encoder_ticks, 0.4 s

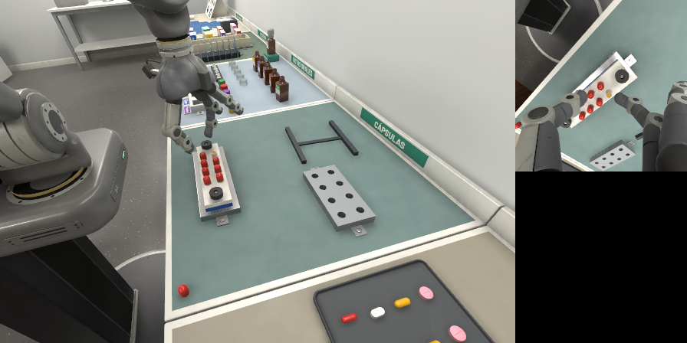R joints 88 40 115 140 -62 77 -12, 351 40 105, 0 0 -100, 74 68 0, 44, tips 0 -35 176, 30 116 165, 0 33 178, -30 125 157. Torso joints 665. Base. Camera 361 -472 407, 18 74 -65, 96 -28 -6
3053,2506,3354,3644,1343,2928,1908,44,0,-35,176,30,116,165,0,33,178,-30,125,157,665,0,0,2048

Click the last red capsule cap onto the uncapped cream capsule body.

3055,2506,3354,3643,1343,2930,1905,45,0,-35,176,30,123,159,0,33,178,-30,125,157,665,-20,1,1973
